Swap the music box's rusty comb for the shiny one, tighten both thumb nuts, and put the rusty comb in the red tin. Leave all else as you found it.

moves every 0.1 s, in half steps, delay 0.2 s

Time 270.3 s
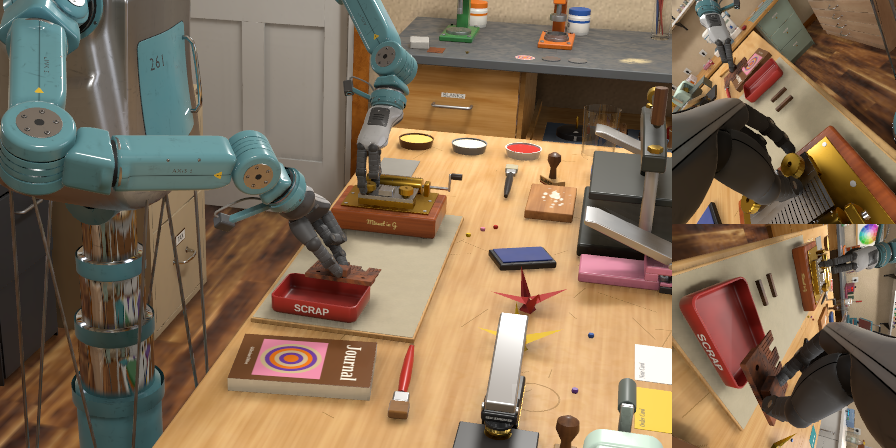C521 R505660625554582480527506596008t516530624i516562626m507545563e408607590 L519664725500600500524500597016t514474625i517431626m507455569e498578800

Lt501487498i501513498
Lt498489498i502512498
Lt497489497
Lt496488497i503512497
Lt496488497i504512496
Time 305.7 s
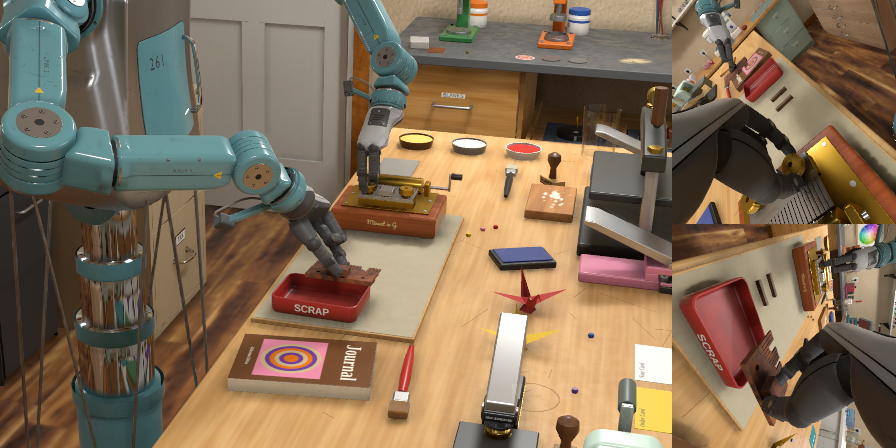C521 R505660625554582480527506596008t516530624i516562626m507545563e408607590 L519664725500600500524500597008t510469624i523436625m506456569e498578799

Lt492495500i503504500
Lt492498499i503501500
Lt492500499i504499500
Lt498503499i502497499
Lt503506499i496494499
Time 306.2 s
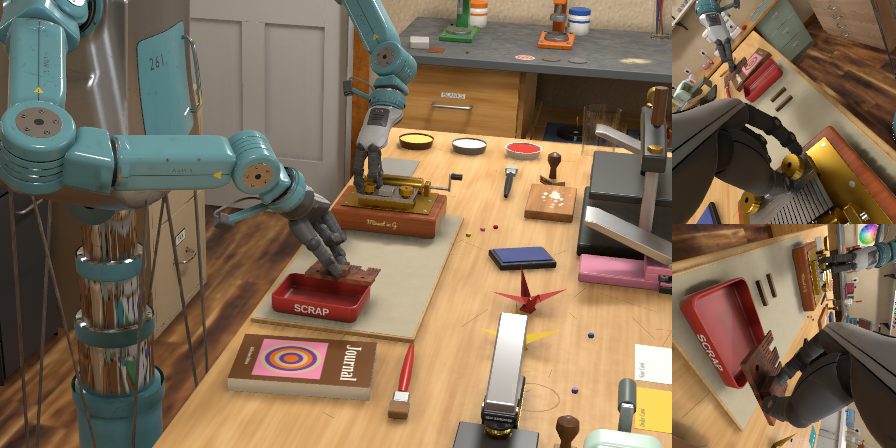C521 R505660625554582480527506596008t516530624i516562626m507545563e408607590 L519664725499600500524500597004t501466624i530439626m506456569e498578799

Lt511507499i489492500
Lt515506500i484494501
Lt513503500i489498500
Lt507496499i495505499
Lt502489498i500512498
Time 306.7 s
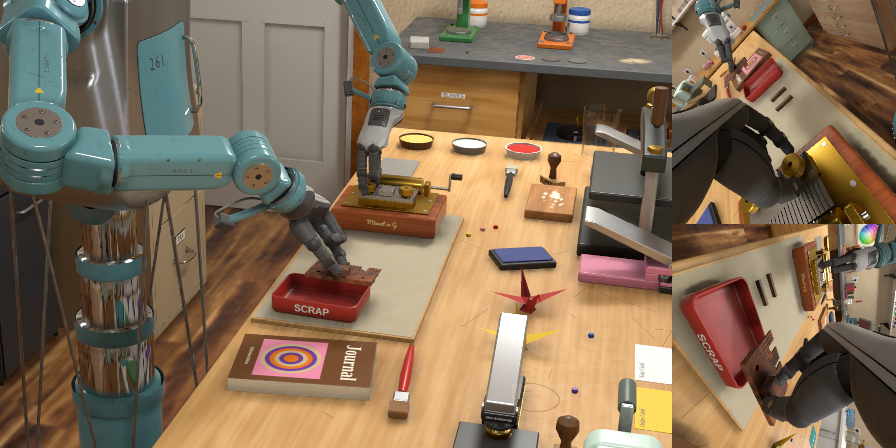C521 R505660625554582480527506596008t516530624i516562626m507545563e408607590 L519664725500600500524500597016t514474624i516430626m506456569e498578799

Lt501486497i502515497
Lt497488497
Lt497488497
Lt496488497i503512497
Lt496487497i505513496
Lt495486497
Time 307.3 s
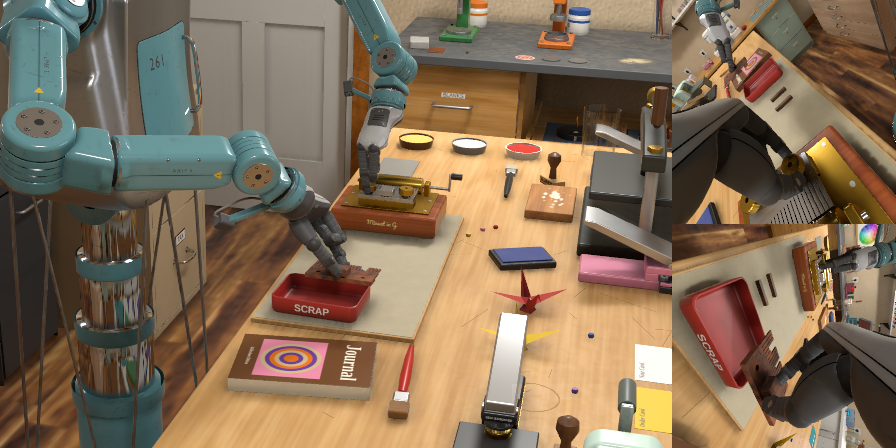C521 R505660625554582480527506596008t516530624i516562626m507545563e408607590 L519664725499600500524500597010t515471624i516435625m506456569e498578799

Lt495484497i505514496
Lt497484497i504515496
Lt498484497i502515496
Lt499484497i499515496
Lt500489498i499511497
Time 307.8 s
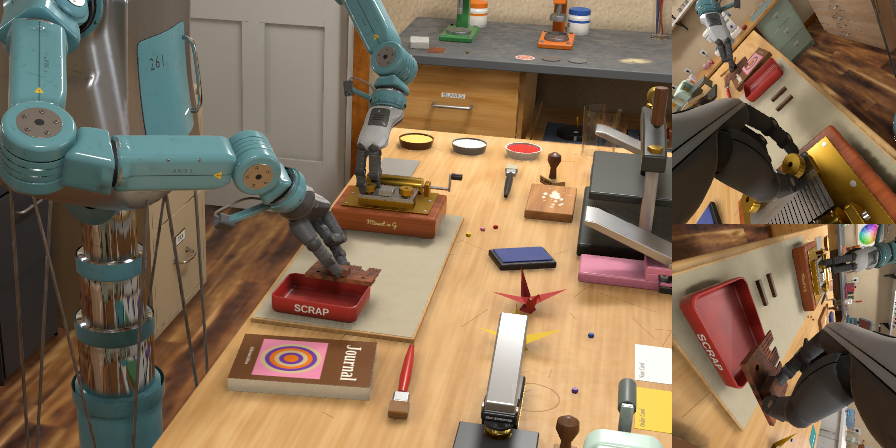C521 R505660625554582480527506596008t516530624i516562626m507545563e408607590 L519664725500600500523500597006t507468625i526438625m506456569e498578799

Lt497495499i502504499
Lt492500499i504498500
Lt493501499i502497500
Lt500505499i497494500
Lt508507500i491492500
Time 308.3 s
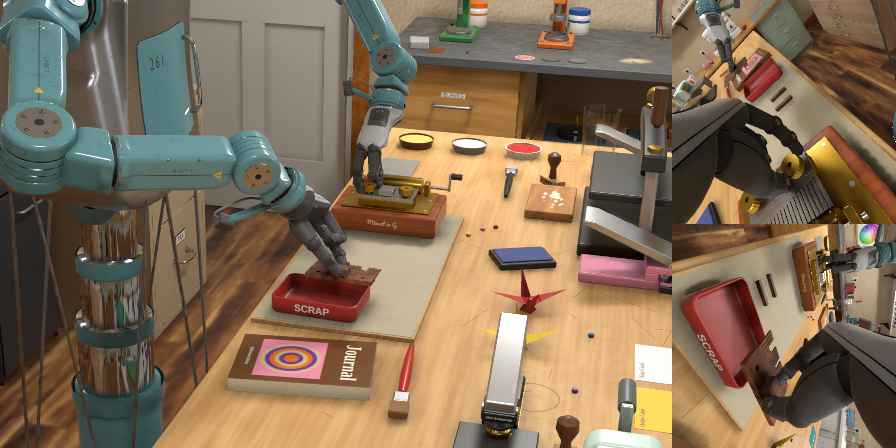C521 R505660625554582480527505596008t516530624i516562626m507545563e408607590 L519664725499600500524500597004t500467624i531439625m506456569e498578799

Lt513507500i487493500
Lt499500500i501500500
Lt501500500i499500500m500500502
Lt506502500i496499500m500501505
Li491498500
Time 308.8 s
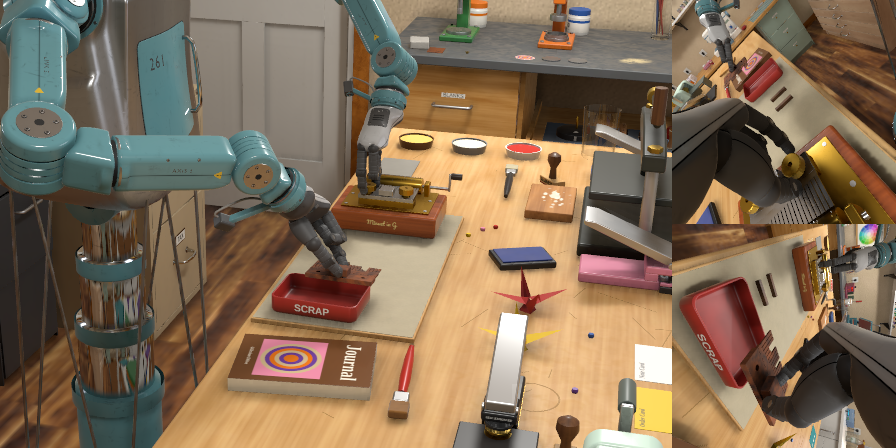C521 R505660625554582480527506596008t516530624i516562626m507545563e408607590 L519664725500600500524500597013t506472624i524432625m506456570e498578799

R496500505 L500498500t506505500i496497500
R487506517 L500488500t502504500i497497500
R478514531498502501500 L497478500497500500500t501504500i499497500
R470520544496502501500 L495470496491500501500t500508500i498492500
R468522551496502501500 L491468491484500505500t500510500i499490500
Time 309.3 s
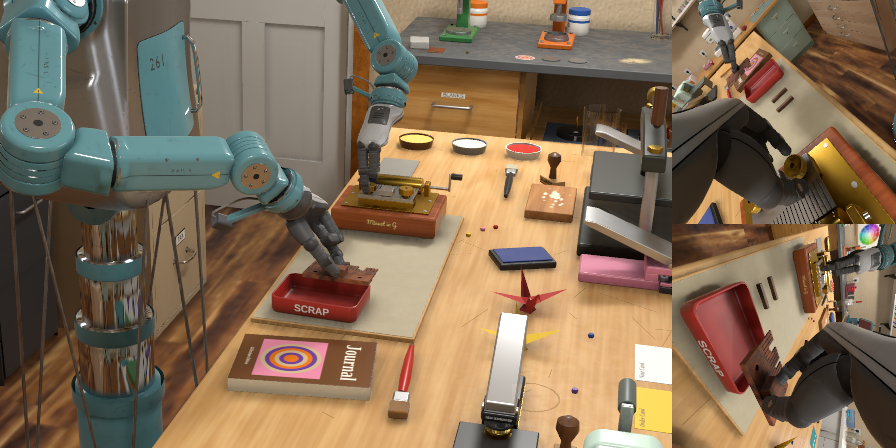C521 R503662629554582479527506596008t516530624i516562626m507545563e407608590 L519662725500600499524501597020t515478624i516428625m506457574e498576800

R472518543496502501500 L488470487473500507500
R481512529 L485474483466500508500i500496500
R491506514 L485476483463498507500
L487476485463498507500
L489474491463494507500
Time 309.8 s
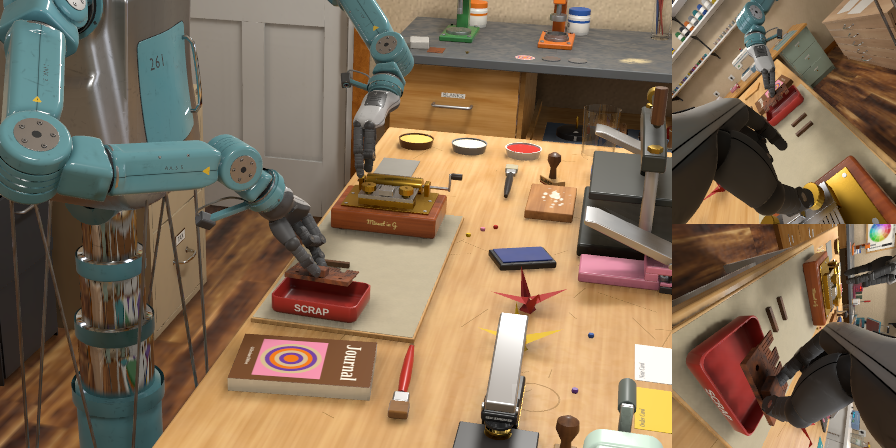C521 R497666638553581476528509595008t516530624i516562626m507545563e405611592 L515654720494597475523526594035t515488624i515418625m506457574e494583809

L494472499464490504500
L503472508464486502500
L509470516467482499500
L513470525470476497500
L515468534474474494500
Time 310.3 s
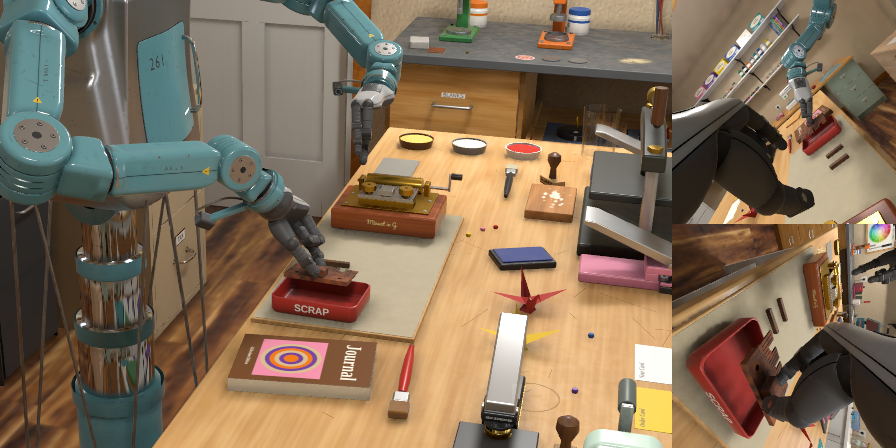C521 R497666638553582476528509595008t516530624i516562626m507545563e405611592 L515646720496583444512556582035t515488624i515418625m506457574e485594819

L516470543478472494500
L518472549483468490500
L518474556489466488500
L518476561495468486500
L518480559498470487500
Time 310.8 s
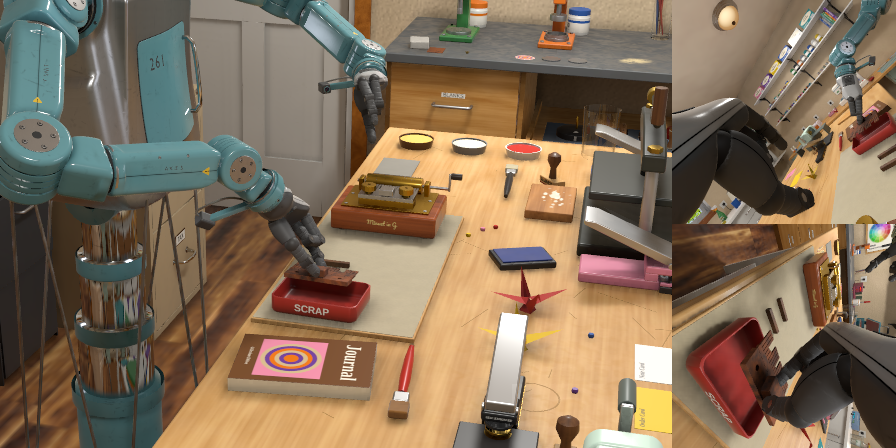C521 R497666638553582476528509595008t516530624i516562626m507545563e405611592 L521637731519571432496570572035t515488624i515418625m506457574e470597833

L517484550499474488500
L512488536499480491500
L506492522498488494500
L503496510500494497500
hold
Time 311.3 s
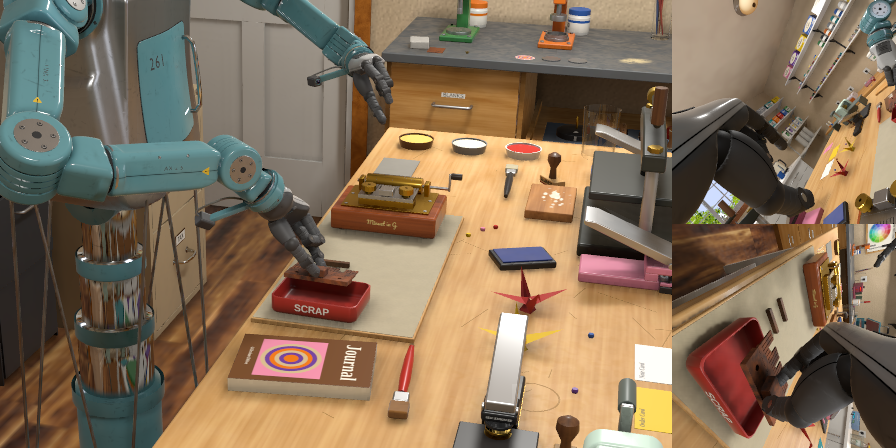C521 R497666638553582476528509595008t516530624i516562626m507545563e405611592 L525633743539567437487571569035t515488624i515418625m506457574e460595840

hold
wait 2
R502516499503500500500
R502534499504498499500
R501544502
R500542500
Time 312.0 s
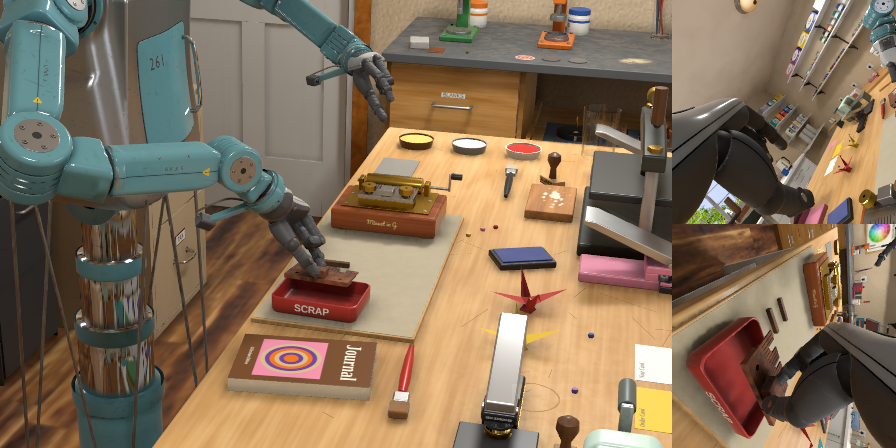C521 R497669638553582477528508596008t516530624i516562626m507545563e406612592 L525633743540567438487571569035t515488624i515418625m506457574e460594840

R500532500
R500524500t501512497i501489497
Rt500504499i500496499
Rt500499500i500501500
Rt500499500
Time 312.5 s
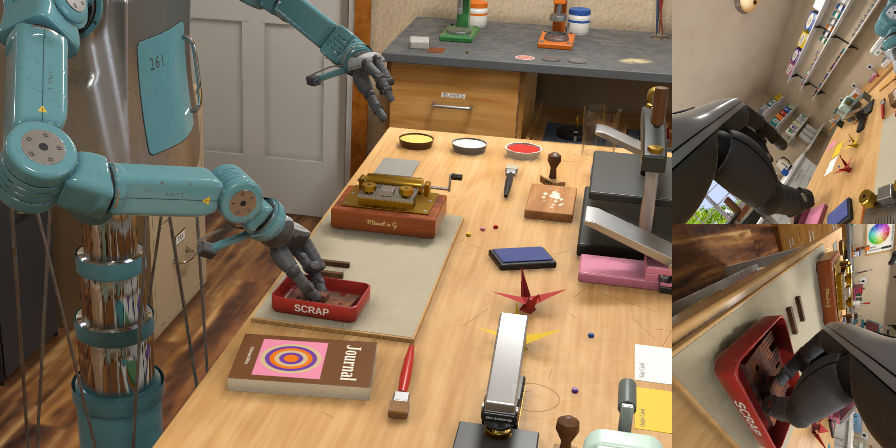C521 R498678638553582478528507596008t516530624i516562626m507545563e406616594 L526633743540567438487571569035t515488624i515418625m506457574e460594840

R500502500t500498500i500501500
Rt500498500i500502500
Rt500496500i500504500
hold
Rt500499500i500504500
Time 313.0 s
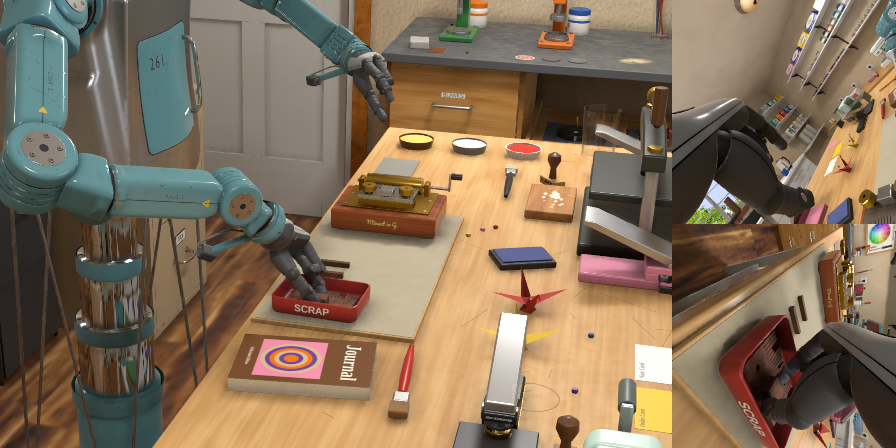C521 R497678638553582478528507596012t516527624i516565626m507545563e406616594 L525633743540567438487571569035t515488624i515418625m506457574e460594840

hold
hold
hold
R500486500
R500470500t500498500i500503499m500499502
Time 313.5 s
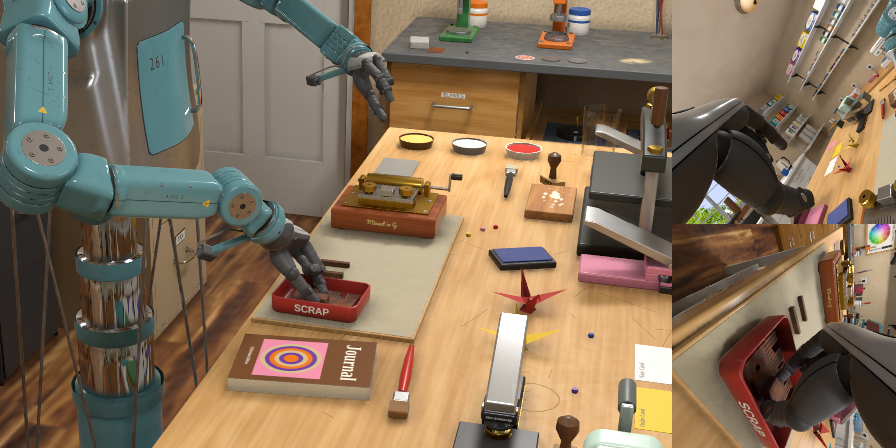C521 R497678638553582478528507596016t516525624i516569626m507545563e406616594 L525633743540567438487571569035t515488624i515418625m506457574e460594840

R500458500t500492500i500508499m500499506
R494452502t500487500i500512500m500498507
R481440504m500499507
R468428506m500500505
R459422508
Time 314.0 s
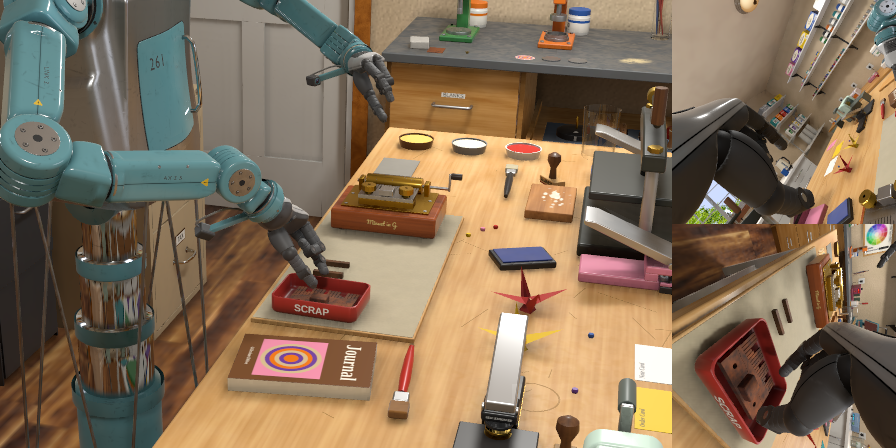C521 R496666638553582478528507596032t516515624i515580625m507543570e404611591 L526633743540567438487571569035t515488624i515418625m506457574e460594840

R456422507m500501502
R460430507
R466440508
R476456505
R482472503
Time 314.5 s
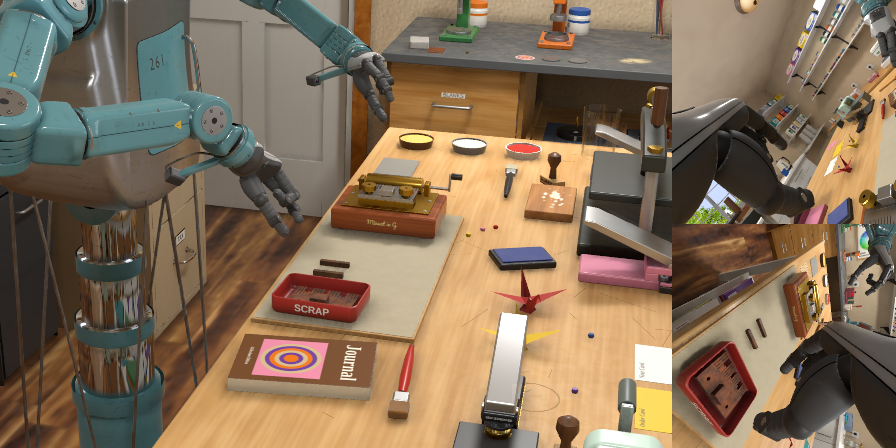C521 R485647640553582478528507596035t516512624i516581626m507544574e397598586 L525633743540567438487571569035t515488624i515418625m506457574e460594840

R491486501
hold
hold
hold
hold
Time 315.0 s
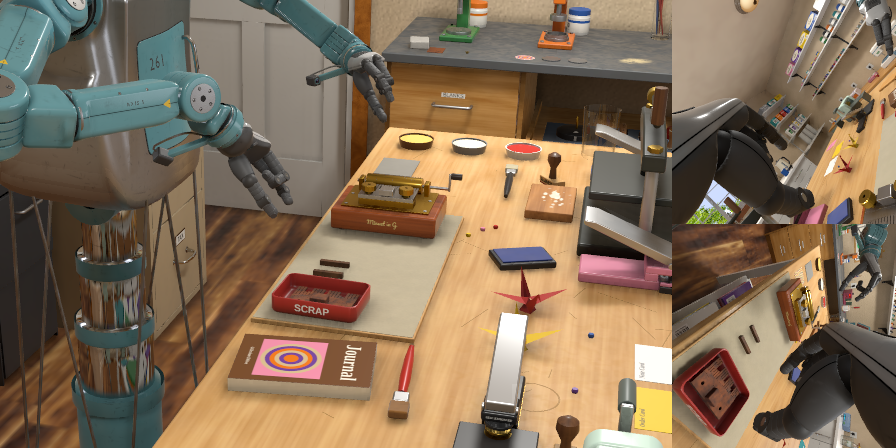C521 R482643641553582478528507596035t516512624i516581626m507544574e396595585 L525633743540567438487571569035t515488624i515418625m506457574e460594840

hold
hold
hold
hold
hold
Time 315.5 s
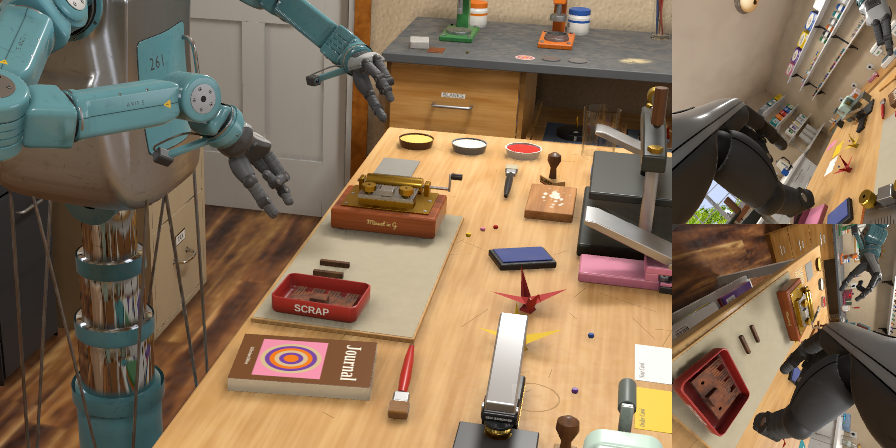C521 R483643641553582478528507596035t516512624i516581626m507544574e396595585 L526633743540567438487571569035t515488624i515418625m506457574e460594840

done
